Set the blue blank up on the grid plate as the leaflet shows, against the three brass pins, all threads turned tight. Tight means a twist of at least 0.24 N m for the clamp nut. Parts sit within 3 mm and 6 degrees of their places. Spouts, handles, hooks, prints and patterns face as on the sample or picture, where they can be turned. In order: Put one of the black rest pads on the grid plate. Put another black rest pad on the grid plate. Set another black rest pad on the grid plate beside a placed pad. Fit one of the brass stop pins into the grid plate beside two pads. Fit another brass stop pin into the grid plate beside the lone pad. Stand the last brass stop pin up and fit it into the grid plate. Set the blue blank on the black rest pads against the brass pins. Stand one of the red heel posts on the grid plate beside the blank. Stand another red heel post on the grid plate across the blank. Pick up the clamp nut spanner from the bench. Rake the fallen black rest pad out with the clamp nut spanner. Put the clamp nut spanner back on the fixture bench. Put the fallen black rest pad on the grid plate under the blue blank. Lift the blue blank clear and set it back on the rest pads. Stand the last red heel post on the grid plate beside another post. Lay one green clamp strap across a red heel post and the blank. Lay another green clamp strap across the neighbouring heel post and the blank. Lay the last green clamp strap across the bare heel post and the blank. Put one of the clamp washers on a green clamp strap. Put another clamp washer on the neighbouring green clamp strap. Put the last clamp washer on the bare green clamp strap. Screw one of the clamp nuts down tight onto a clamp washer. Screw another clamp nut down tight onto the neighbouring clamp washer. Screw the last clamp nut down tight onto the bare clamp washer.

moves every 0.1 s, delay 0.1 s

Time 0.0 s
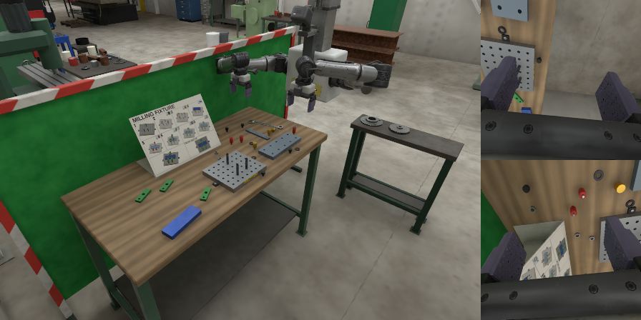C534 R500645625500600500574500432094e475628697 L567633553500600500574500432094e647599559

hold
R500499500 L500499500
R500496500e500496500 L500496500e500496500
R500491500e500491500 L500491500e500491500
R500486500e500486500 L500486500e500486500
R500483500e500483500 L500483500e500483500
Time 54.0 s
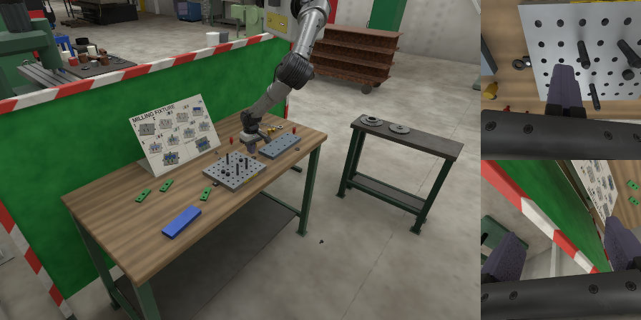C534 R431546626500600500537500407094e440529702 L511684540501600500419501442000e546575501

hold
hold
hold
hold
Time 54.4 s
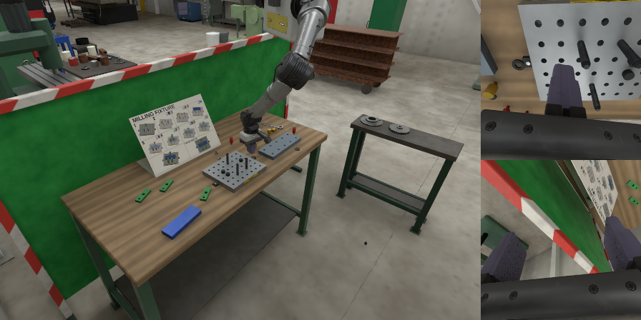C534 R431546626500600500537500407094e440529702 L511684540501600500419501442000e546575501

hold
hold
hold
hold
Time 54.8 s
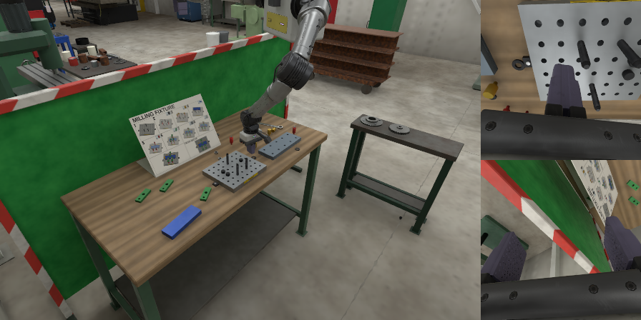C534 R431546626500600500537500407094e440529702 L511684540501600500419501442000e546575501

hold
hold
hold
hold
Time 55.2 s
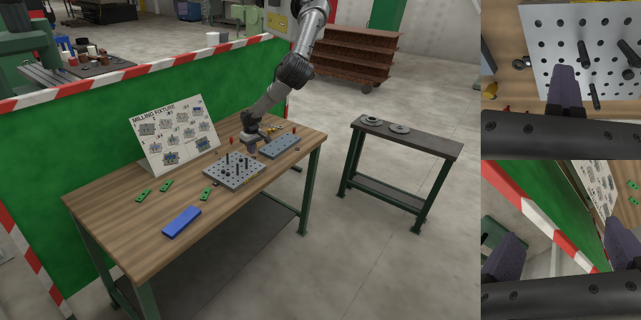C534 R431546626500600500537500407094e440529702 L511684540501600500419501442000e546575501

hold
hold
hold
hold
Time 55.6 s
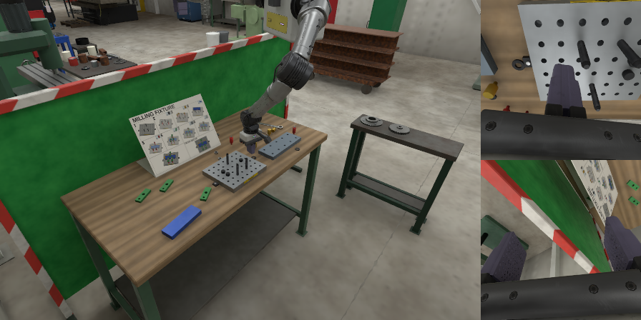C534 R431546626500600500537500407094e440529702 L511684540501600500419501442000e546575501

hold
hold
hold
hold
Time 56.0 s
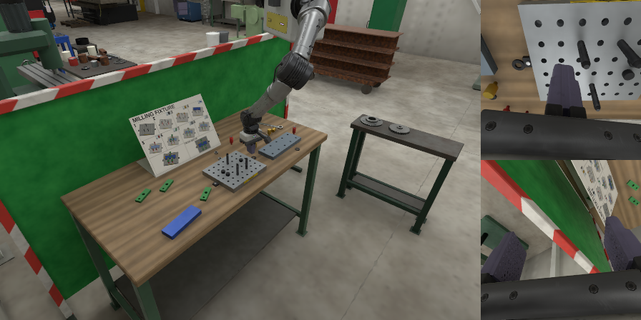C534 R431546626500600500537500407094e440529702 L511684540501600500419501442000e546575501

L505498497499500499500
L511496493498500499500
L521494487497499497500
L530491482495499496500
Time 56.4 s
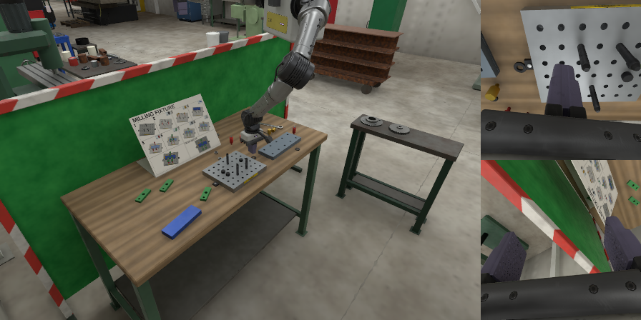C534 R431546626500600500537500407094e440529702 L514683538502600498419501442000e549573499

L538488476494498495500
L542487474493498495500
L543486473493498494500e537488488
L543486474493498494500
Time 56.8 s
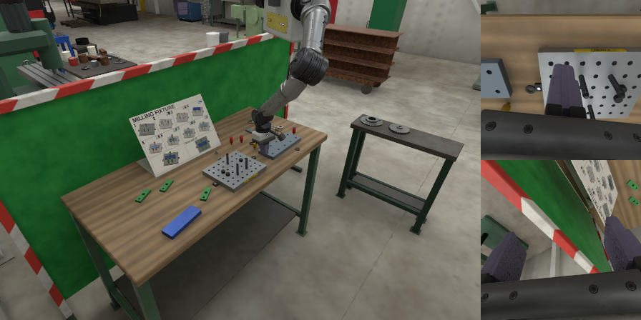C534 R431546626500600500537500407094e440529702 L531677528509599489420501440000e562568493

L544486473493498494500
L543487473493498494500
L543487474493498494500e536486495
L544486474492498495500
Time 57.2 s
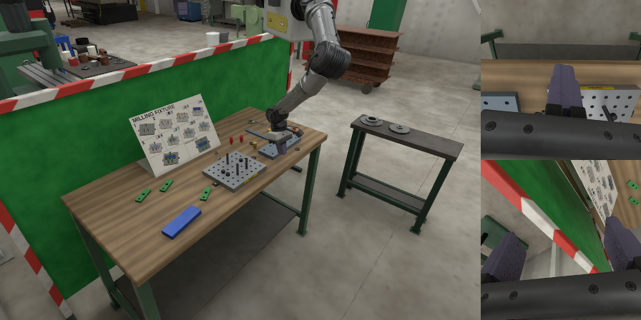C534 R431546626500600500537500407094e440529702 L550671516519596479422502437000e578561490

L544486473492498495500
L543486473493499494500
L543485473493498494500
L543486474493498494500
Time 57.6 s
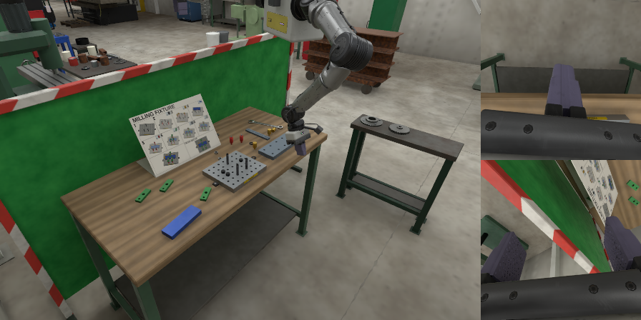C534 R431546626500600500537500407094e440529702 L569665505527591470424501435000e592554489

L540487477493498495500
L534489480494499495500
L524492485496499496500
L514495491
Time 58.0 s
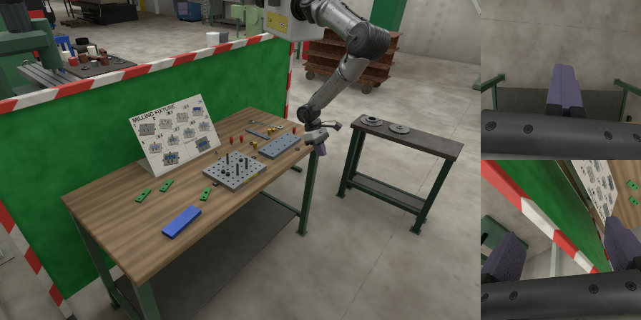C534 R431546626500600500537500407094e440529702 L585660495535586462426500433000e601548490

L506497496
L502499499499500500500
hold
hold
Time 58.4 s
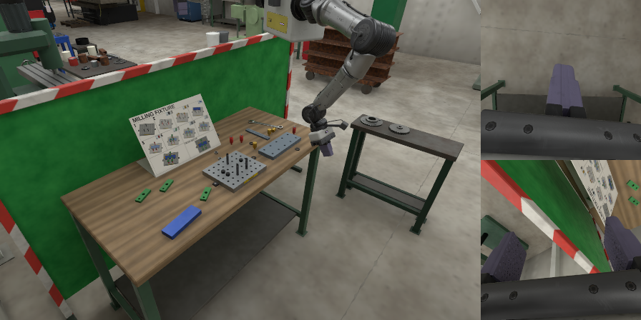C534 R431546626500600500537500407094e440529702 L587659494535585461426500433000e602547491

L505499500498500498500
L511498501496500496500
L521496501494500494500
L529493501491500492500
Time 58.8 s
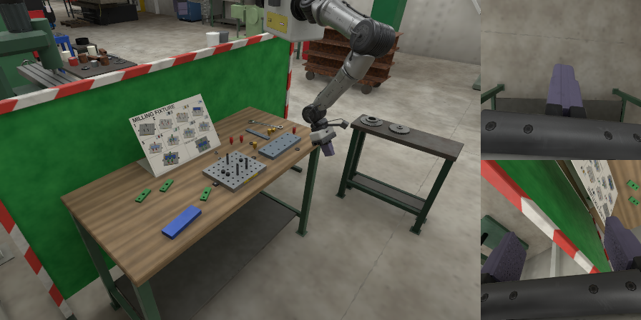C534 R431546626500600500537500407094e440529702 L591658494539582457426500433000e602547491

L535491502489500490500
L536491503488500489500
L535492502488500489500e502509502
L533492502489500490500e502509502
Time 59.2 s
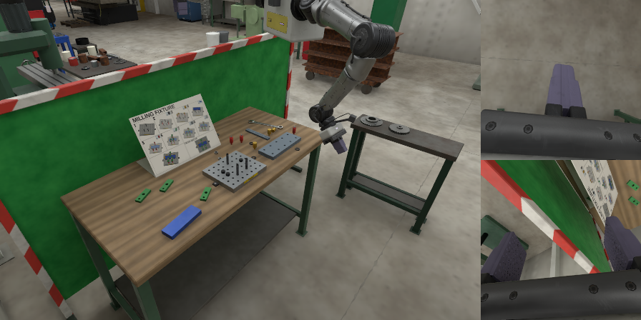C534 R431546626500600500537500407094e440529702 L605654495550567445426500433000e603550491

L525494502492500493500
L514496500495500496500
L507498500
hold
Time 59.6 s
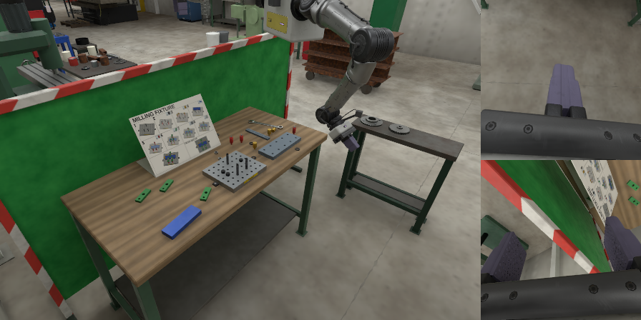C534 R431546626500600500537500407094e440529702 L615652495555556439426500433000e603552492

hold
L499495501
L497490503500500500538
L490492509502500501500
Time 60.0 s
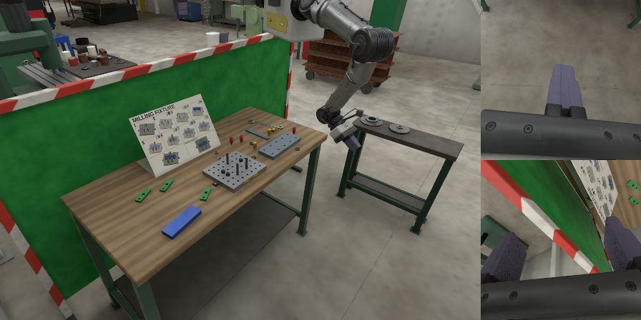C534 R431546626500600500537500407094e440529702 L615651496556556439426500433000e604550492

L482500518504499503500
L473509527506499506500
L466516533507499508500
L462519537508499508500
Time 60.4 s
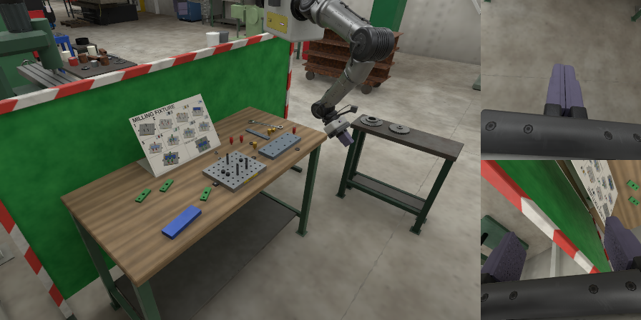C534 R431546626500600500537500407094e440529702 L606652504552564443427499432008e600555491

L461519538508499508500e474526501
L461519537508499508500e472526502
L461519537508499508500
L462519538508499508500
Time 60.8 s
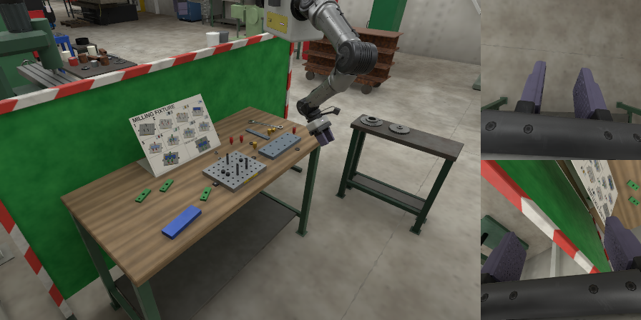C534 R431546626500600500537500407094e440529702 L589660521545576452428499431038e589566492

L462519538509499508500
L461519538509499508500
L461518537508499508500
L461519538508499508500e472525513
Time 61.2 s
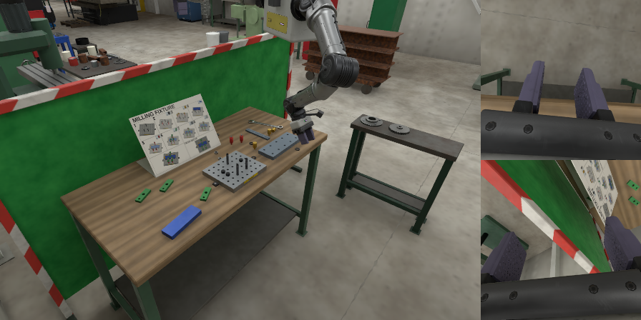C534 R431546626500600500537500407094e440529702 L572668537536586463429499430038e578578497

L461519538508499508500e472524514
L460518538508499508500e474523516
L461518538508499508500e476522517
L461518537508499509500e477522518
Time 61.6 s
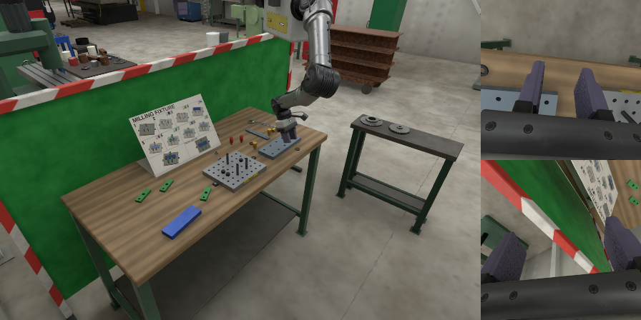C534 R431546626500600500537500407094e440529702 L555676554526593474430499428038e566588504

L461518537508499509500e478521519
L461517538509499508500e479520521
L461517539509500508500e479519523
L461518538508499508500e480519524
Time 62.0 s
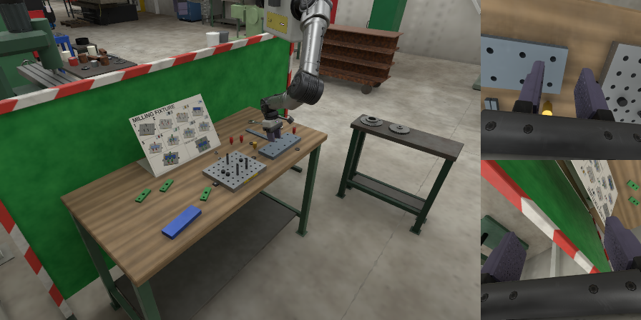C534 R431546626500600500537500407094e440529702 L538684570514598486431500427038e556597513

L462518537508499508500e481518525
L465516533507499508500e484515523
L471514528506499507500
L482513518504500504500
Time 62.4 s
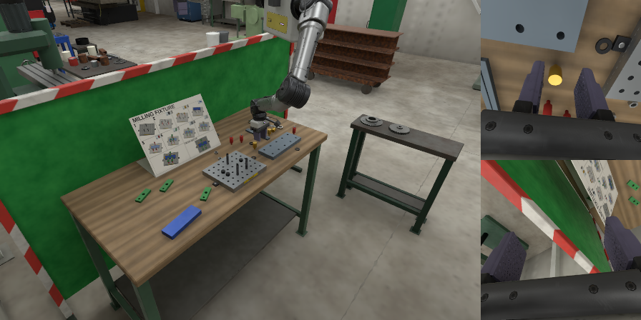C534 R431546626500600500537500407094e440529702 L522692585503600497432500426038e549605524

L492512508502500502500
L498507501
hold
hold
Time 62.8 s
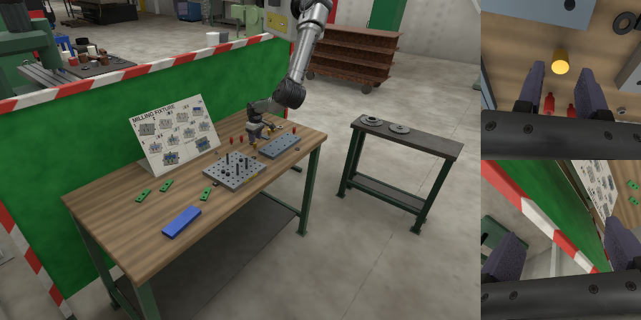C534 R431546626500600500537500407094e440529702 L518696589500600500433500426038e548606526

L500503500
L501508500
L501513501
L501516500
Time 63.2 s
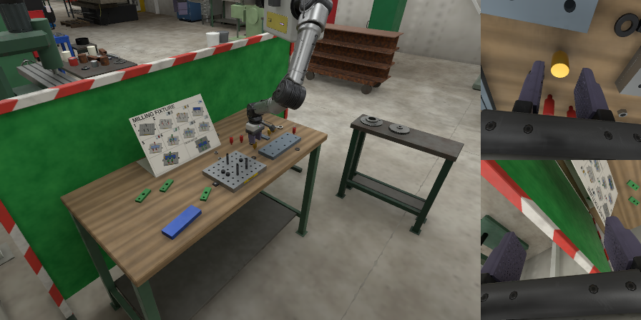C534 R431546626500600500537500407094e440529702 L519699589500600500433500426038e549607528

L500514501
L500510500
L500505500
hold
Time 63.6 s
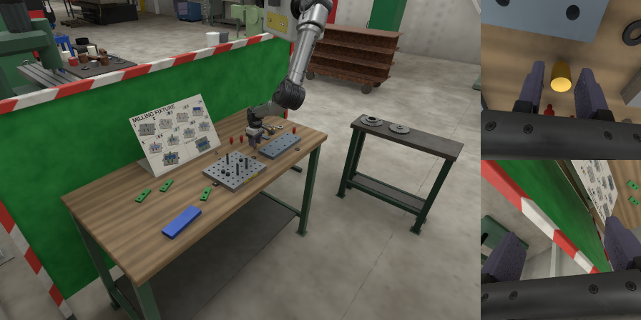C534 R431546626500600500537500407094e440529702 L519704589500600500433500426038e549609530

L500500500
L500500500500500500462
hold
hold
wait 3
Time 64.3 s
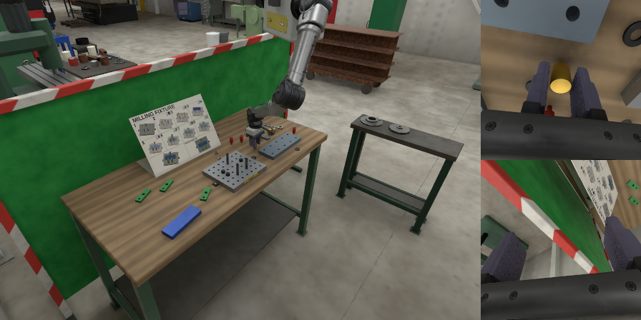C534 R431546626500600500537500407094e440529702 L519704589500600500433500426023e549609530

hold
hold
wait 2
L499494500
L498486498
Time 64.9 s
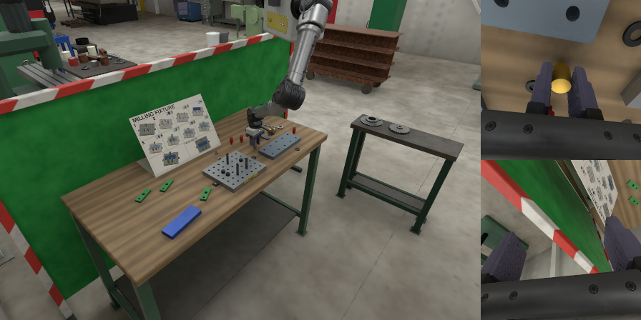C534 R431546626500600500537500407094e440529702 L519703589500600500433500426022e549609530

L494476491
L489468483e494481478
L481469472
L474476463
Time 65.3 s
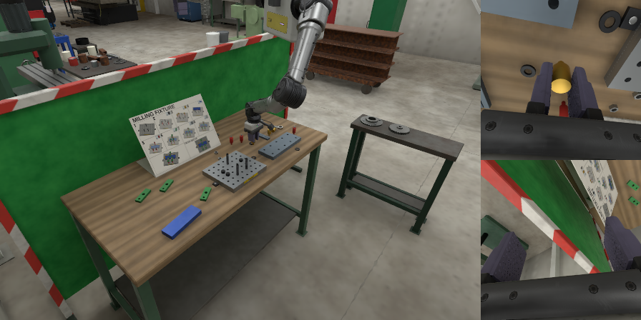C534 R431546626500600500537500407094e440529702 L514691582500600500433500426022e547601521

L471483458
L470486456
L470487456
L470487456
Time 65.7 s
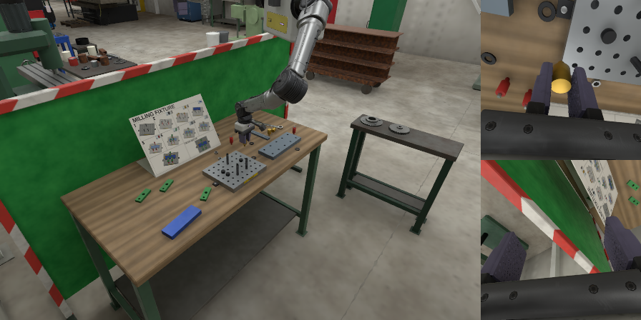C534 R431546626500600500537500407094e440529702 L501684563500600500433500426022e545592512

L470488456e492480487
L470488456e491480489
L470487456
L471488456
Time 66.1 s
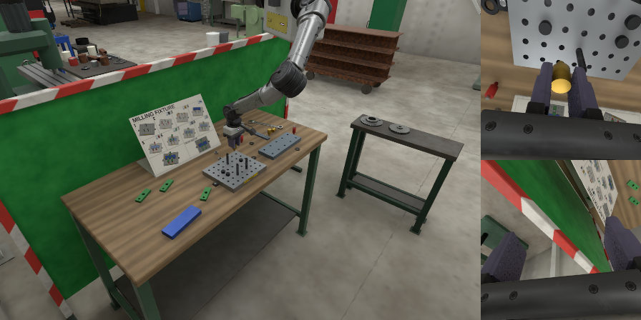C534 R431546626500600500537500407094e440529702 L488679544500600500433500426022e542584507

L471491457
L471497459
L476511465
L481524473
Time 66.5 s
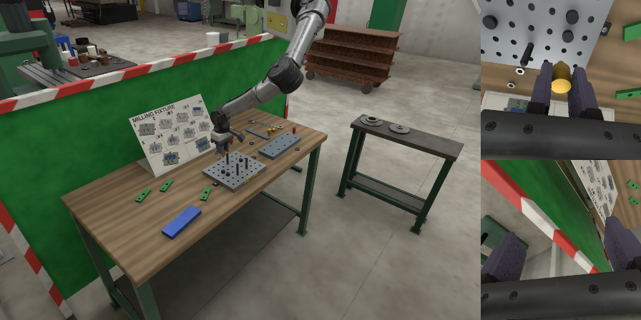C534 R431546626500600500537500407094e440529702 L476678526500600500433500426022e538582508

L488536483
L494540491
L498532497
L500520500
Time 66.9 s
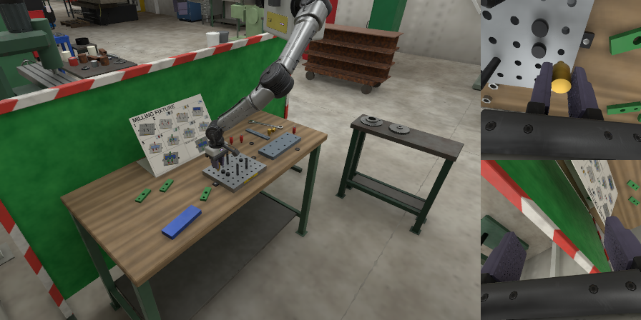C534 R431546626500600500537500407094e440529702 L473693521500600500433500426022e532591519

L500509500
hold
hold
L500501501
L500502501
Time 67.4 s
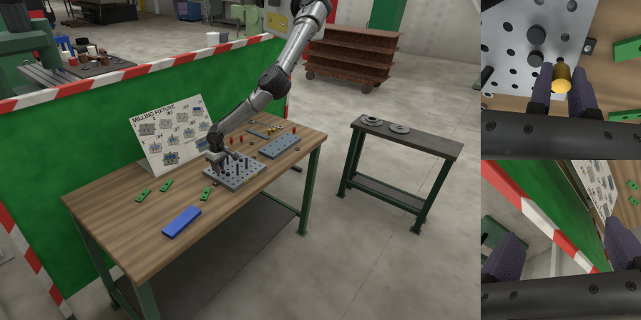C534 R431546626500600500537500407094e440529702 L472695521500600500433500426022e532593521

L500503501500501500500
L500504500
L500505500
L500505500
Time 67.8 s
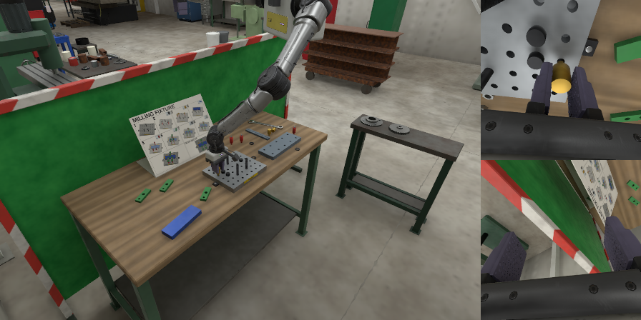C534 R431546626500600500537500407094e440529702 L472697522500600500432500427022e531594523

L500504500
L500504500
L500505500
L500505500
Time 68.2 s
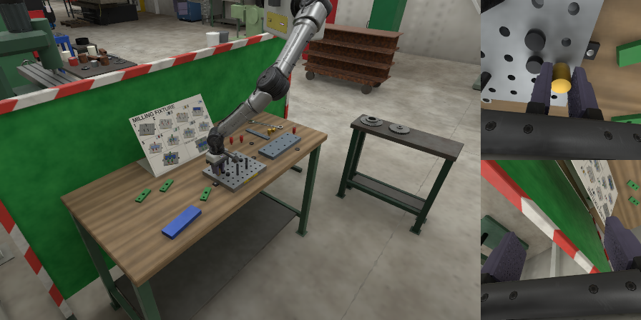C534 R431546626500600500537500407094e440529702 L473699522500600500432500427022e530596525

L500505500500500500510
L500503500500500500508
L500502500
hold
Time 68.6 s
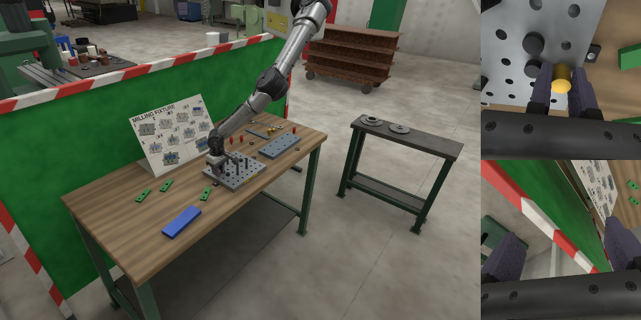C534 R431546626500600500537500407094e440529702 L473701521500600500432500427027e530597527

hold
hold
hold
hold
L500493500
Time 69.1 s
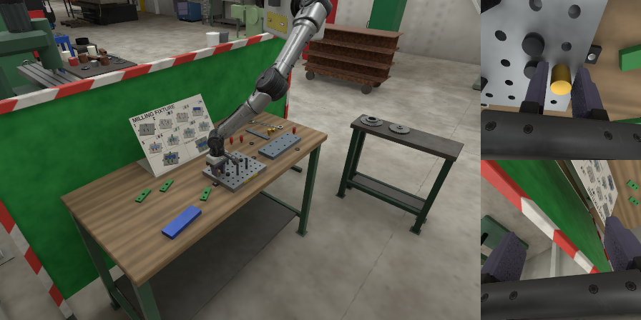C534 R431546626500600500537500407094e440529702 L473701521500600500432500427030e530597527

L500485501e503487483
L503472503
L506463508500500500508
L512464517
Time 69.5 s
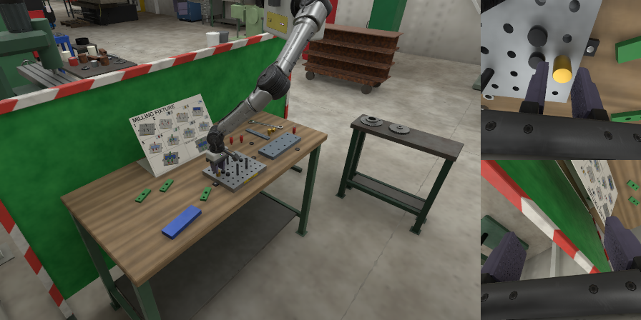C534 R431546626500600500537500407094e440529702 L473692523500600500432500427030e534589516

L518471527
L524484537
L529496543
L531503547e508506500
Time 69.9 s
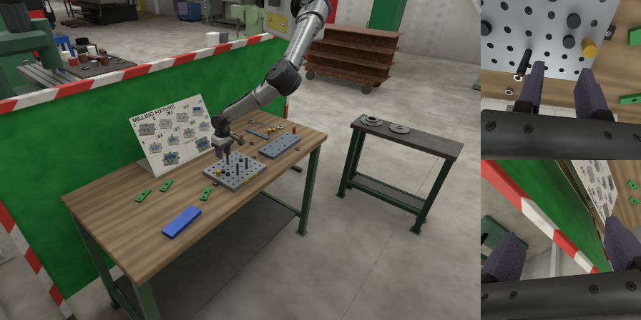C534 R431546626500600500537500407094e440529702 L482682535499600500432499427038e540585509

L531506546
L529506545
L530506546
L530505546
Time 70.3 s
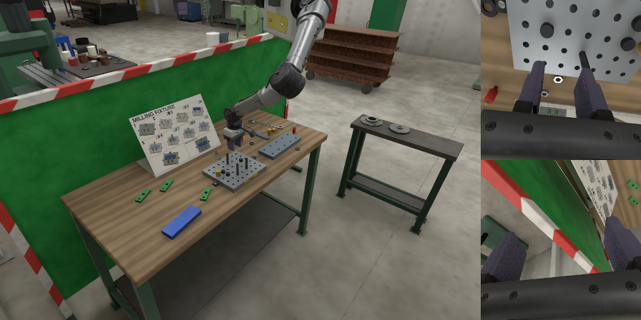C534 R431546626500600500537500407094e440529702 L495684555500600500432500427038e543590511

L530506546
L530506546e503518515
L531506546e502519517
L530505545
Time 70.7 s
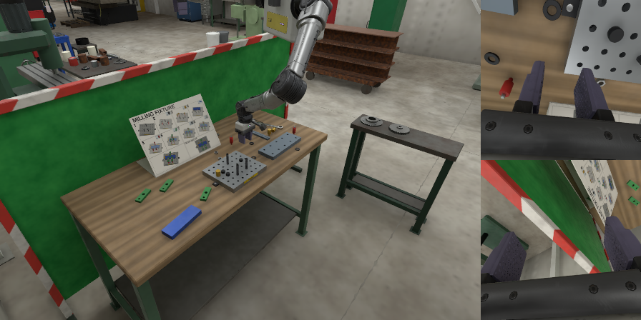C534 R431546626500600500537500407094e440529702 L508687575500600500432500427038e545598518

L530506546
L530506545
L530506546
L530506545500500499500e504521528
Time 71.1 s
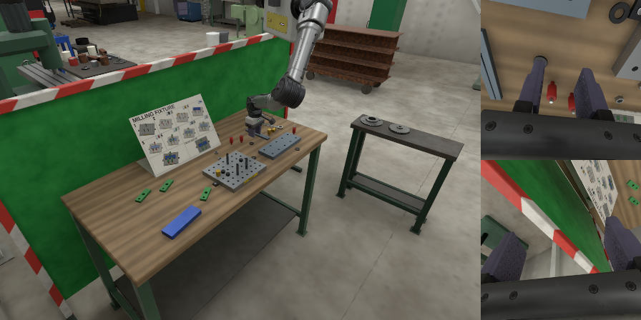C534 R431546626500600500537500407094e440529702 L521689595500600500432500427038e548608528

L530505545e504520530
L530505545e507520532
L530506544e509520534
L526506539e508517531
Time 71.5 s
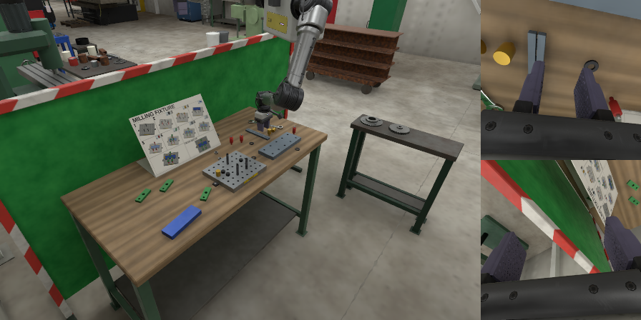C534 R431546626500600500537500407094e440529702 L535692615500600500432500427038e551617542

L521505532e507513526
L513507519
L506509509
L501507501
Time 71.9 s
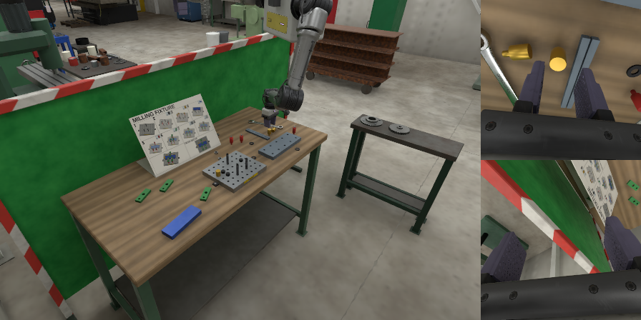C534 R431546626500600500537500407094e440529702 L542695626500600500432500427038e553621551

hold
hold
hold
L499504500
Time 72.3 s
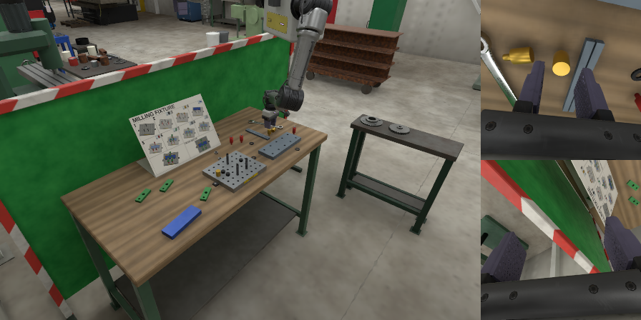C534 R431546626500600500537500407094e440529702 L542696626500600500432500427038e553621551

L499508501500499500500
L499513501
L499516500
L499514500
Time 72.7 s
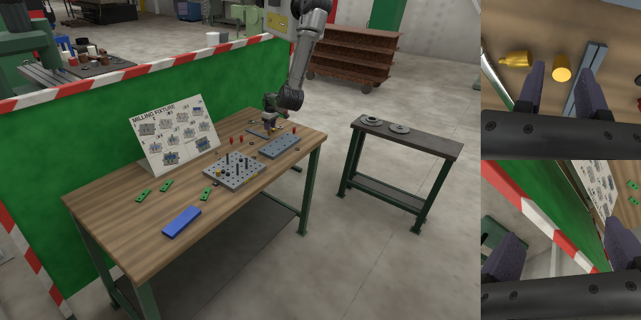C534 R431546626500600500537500407094e440529702 L542701627501600500433500426038e554622553

L500509500
L501505500
L500502500
hold
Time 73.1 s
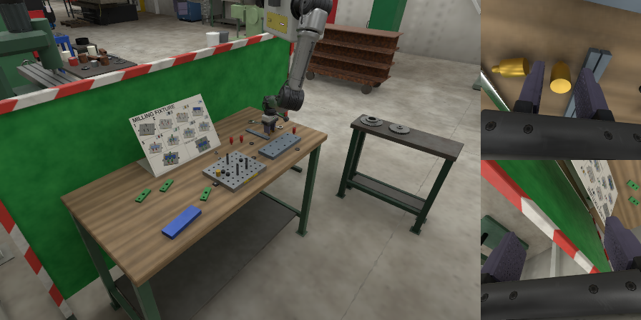C534 R431546626500600500537500407094e440529702 L542704627500600500433500426038e554622554

L500499500500500501462
L500500500
L501501500500500500500
hold
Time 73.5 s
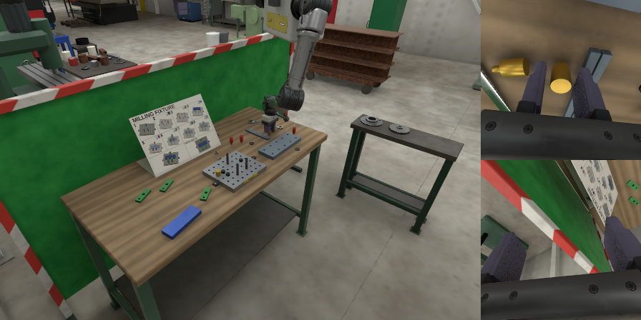C534 R431546626500600500537500407094e440529702 L542704627500600500433500426025e555622554

hold
hold
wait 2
L499493499
L498487497
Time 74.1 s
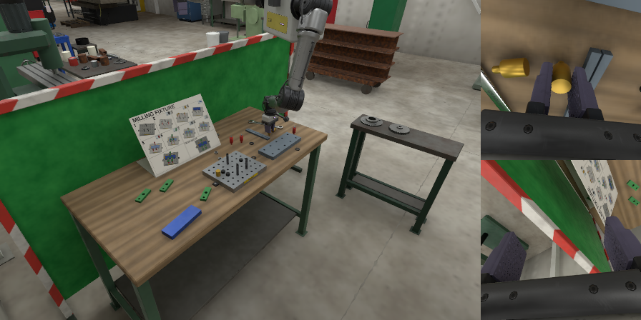C534 R431546626500600500537500407094e440529702 L542704627500600500433500426022e555622554

L493482490e492493485
L487480480
L478485468
L472493460
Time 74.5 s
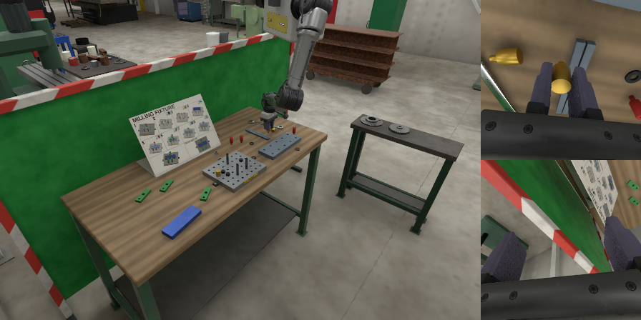C534 R431546626500600500537500407094e440529702 L538696621500600500433500426022e551618544

L469497456
L469498455
L469499455e490480472
L469499455e489479474
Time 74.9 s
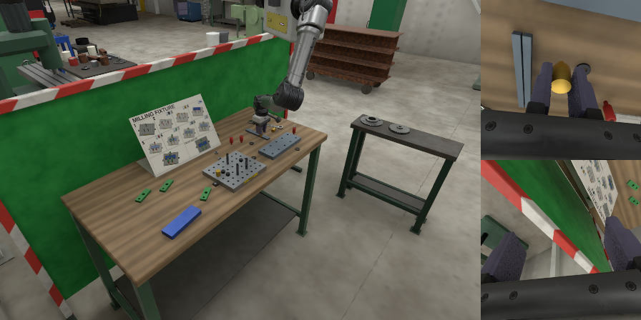C534 R431546626500600500537500407094e440529702 L525695602500600500433500426022e548610531

L469498456e491480477
L470498456e493481479
L469499455e493481481
L469498455
